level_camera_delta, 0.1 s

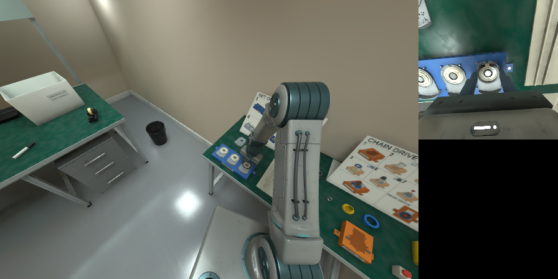R 225 724 425, 0 100 0, 76 0 -65, 51. Base. Camera 768, 0 76 65, 100 0 0

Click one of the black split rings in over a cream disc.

R500503500500500500494 B500500500
